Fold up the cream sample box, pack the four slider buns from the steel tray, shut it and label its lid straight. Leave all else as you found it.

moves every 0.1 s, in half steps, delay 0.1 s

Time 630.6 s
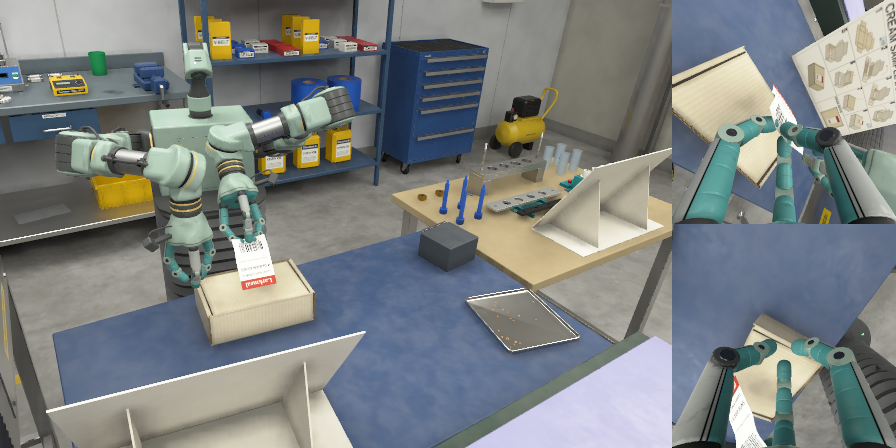C529 R433659474501600497458503591020t500482647i516509646m485509646e370606509 L459648498531567433529426439008t500503644i514492647m486492646e502592566

hold
hold
hold
hold
hold
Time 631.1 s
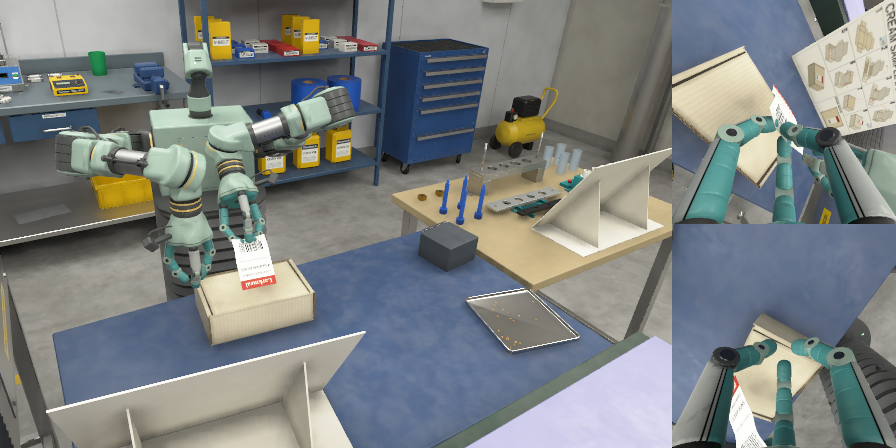C529 R433659474501600497458503591020t500482647i516509646m485509646e370606509 L459648498531567433529426439008t500503644i514492647m486492646e502592566

hold
hold
hold
hold
hold
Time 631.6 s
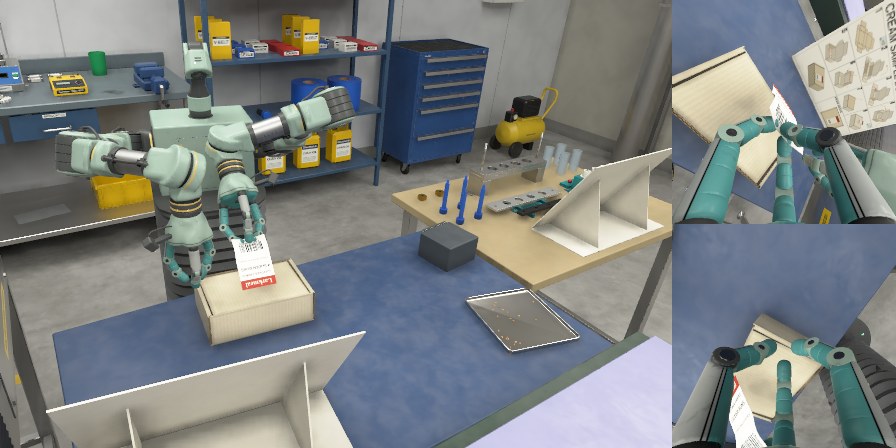C529 R433659474501600497458503591020t500482647i516509646m485509646e370606509 L459648498531567433529426439008t500503644i514492647m486492646e502592566

L501510503
L503522505500502500500
L503532505
L503534503500504500500
L504534501
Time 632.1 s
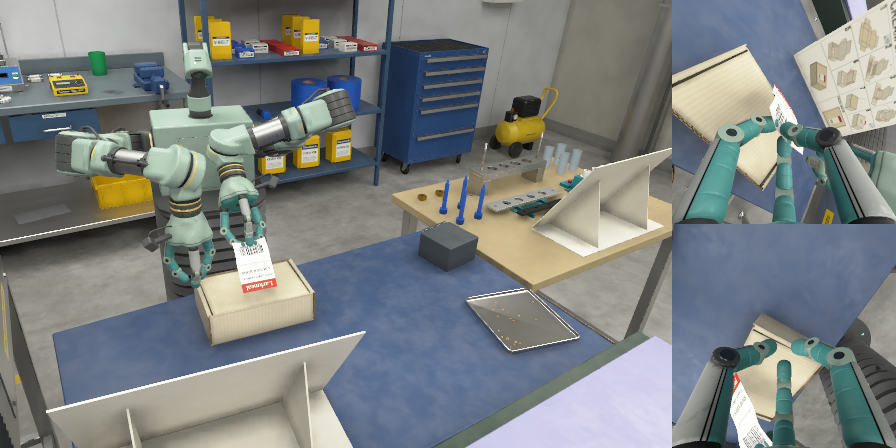C529 R433659474501600497458503591020t500482647i516509646m485509646e370606509 L459652498531567432528426439008t500503644i514492647m486492646e503594565

L502534501
L500532506
L496530513
R499496504 L492528518
L492528520e493512489
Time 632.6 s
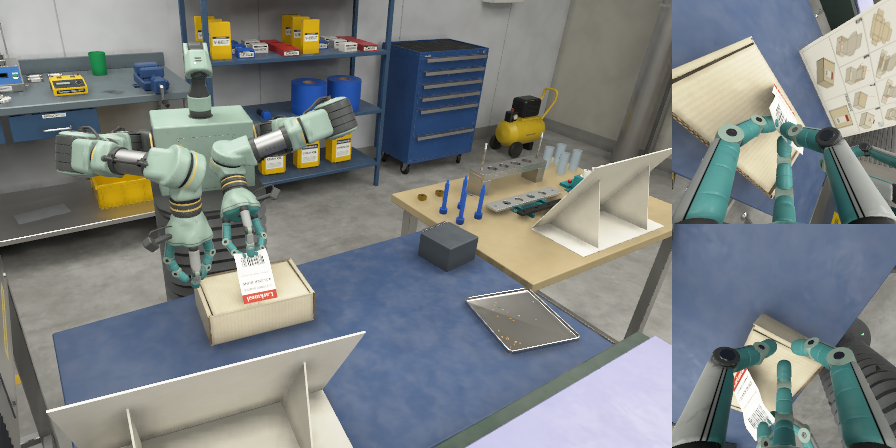C529 R433659474501600497458503591020t500482647i516509646m485509646e370606509 L459659499530567432528426439008t500503644i514492647m486492646e503598563

L492528520e491512489
R499498504502498501500 L492530520e491512489
L492530520
L492532520
R501498504500500500500 L493532517
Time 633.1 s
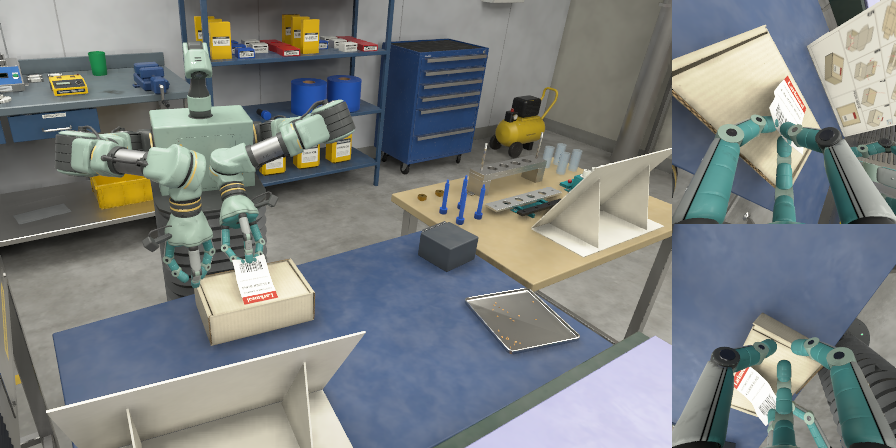C529 R433659474501600498457503590020t500482647i516509646m485509646e371606509 L457665502530567432527426439008t500503644i514492647m486492646e502600561

R506498506 L493532517
R530500518 L496522511
R559502531
R585504543
R596506549
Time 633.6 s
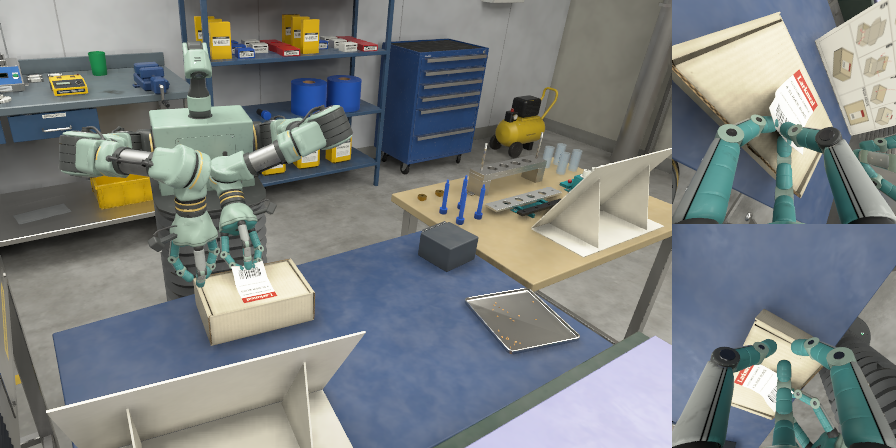C529 R437659476501600498458503591020t500482647i516509646m485509646e374606509 L456670504530567432527426439008t500503644i514492647m486492646e501602560

R598506549
R596508549
R586512546
R574520540
R550536528
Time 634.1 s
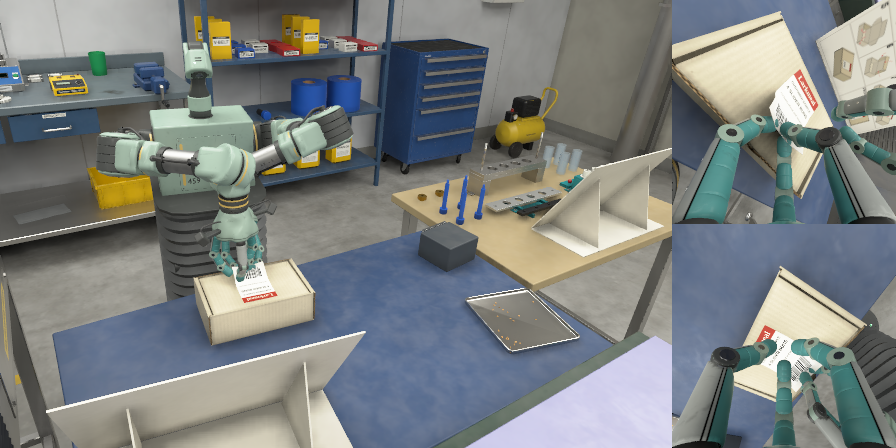C529 R458661486501600498457502590020t500482647i516509646m485509646e393608515 L457670504530567432528426439008t500504644i514492647m486492646e501602560

R528550517
R510552507 L497498501
R503546505
R499536504
R499528504
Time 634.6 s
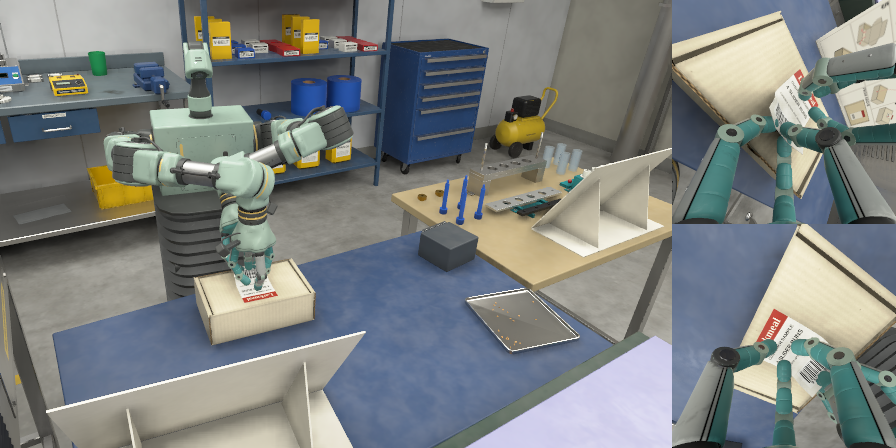C529 R463670488501600498457503590020t500482647i516509646m485509646e396613514 L457671504530567432528426439008t500503644i514492647m486492646e501602559

R497518501
hold
hold
hold
Ri500500501
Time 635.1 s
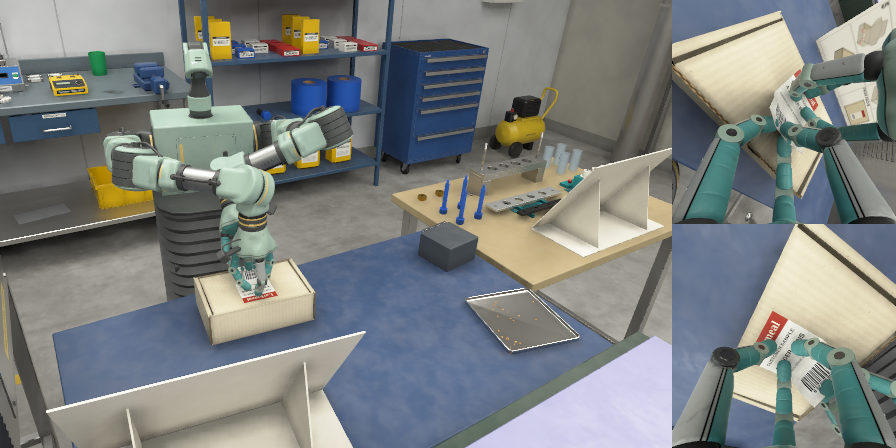C529 R463673488501600497457503590020t500482647i515509646m485509646e396615514 L457671504530567432528426439008t500504644i514492647m486492646e501602559

hold
hold
hold
Rm499500501
hold
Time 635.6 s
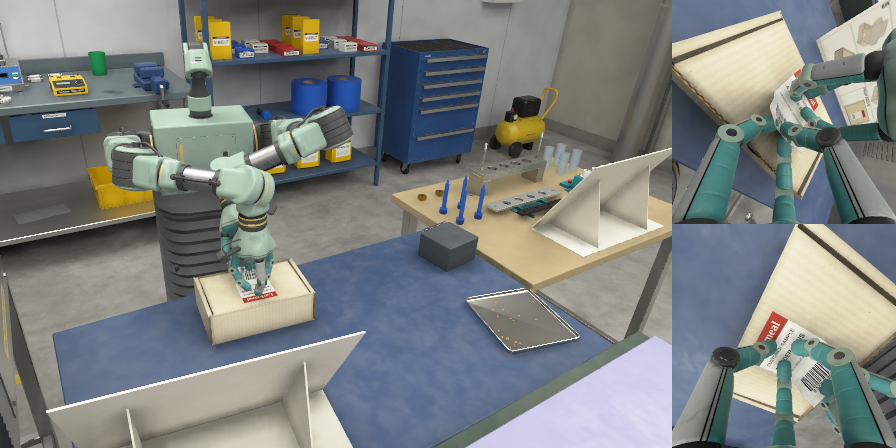C529 R463673488501600497457503590020t500482647i515509646m485509646e396615514 L457671504530567432528426439008t500504644i514492647m486492646e501602559

Ri501499502
hold
hold
hold
hold
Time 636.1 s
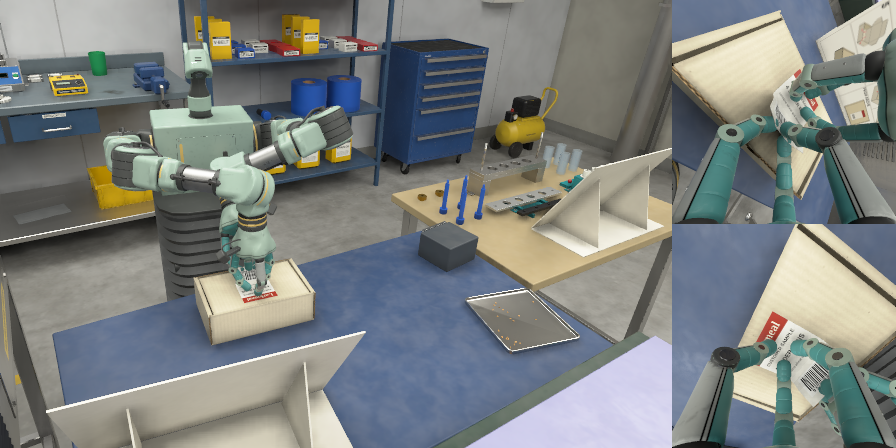C529 R463673488501600498458503591019t500482647i515509647m484509647e396615514 L457671504530567432528426439008t500504644i514492647m486492646e501602559

Ri502500501
Rm499500500
Ri503500501
hold
hold
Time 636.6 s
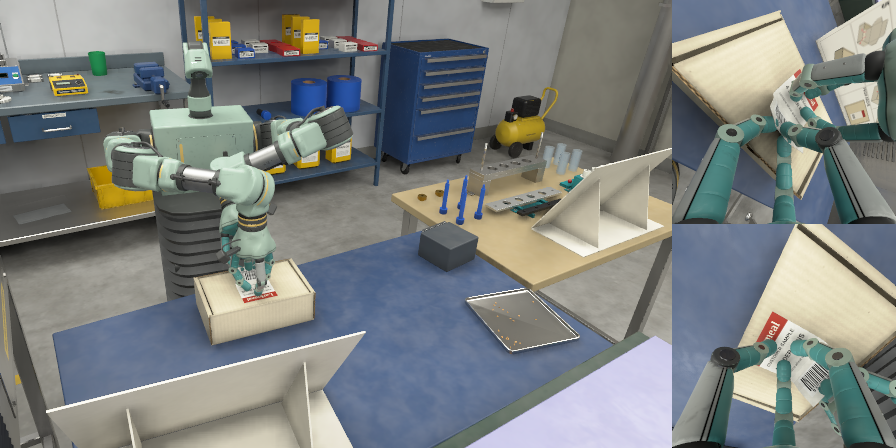C529 R463673488501600498458503591019t500482647i515509646m484509647e396615514 L457671504530567432528426439008t500504644i514492647m486492646e501602559

hold
Ri503500501
hold
hold
Ri504500502
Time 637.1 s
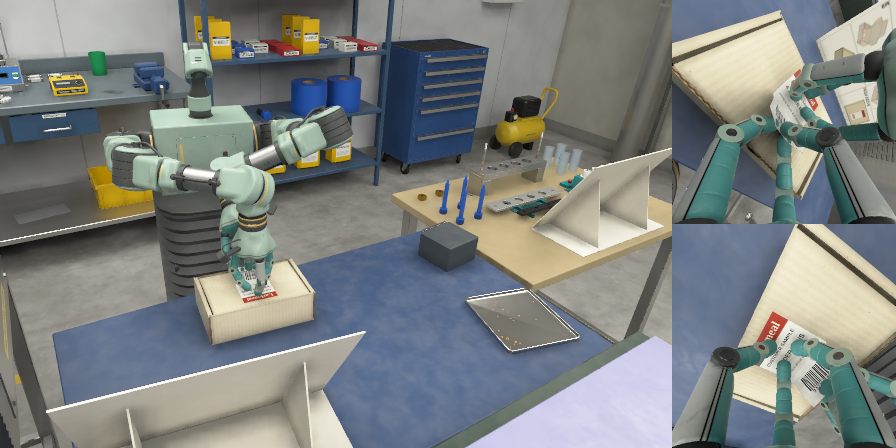C529 R463673488501600497458503591019t500482647i515509646m485509646e396615514 L457671504530567432528426439008t500504644i514492647m486492646e501602559

hold
hold
Rt500499500
hold
hold
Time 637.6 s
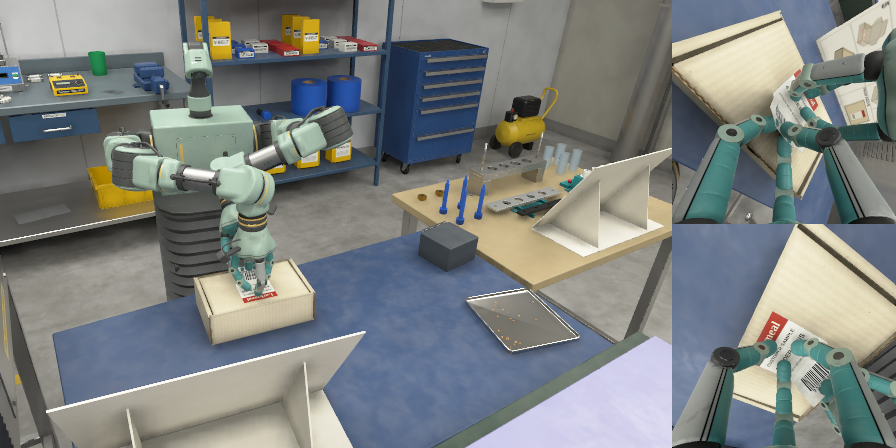C529 R463673488501600497458503591020t500482647i515509646m485509646e396615514 L457671504530567432528426439008t500504644i514492647m486492646e501602559

hold
hold
Ri505500502
hold
Rm499501501
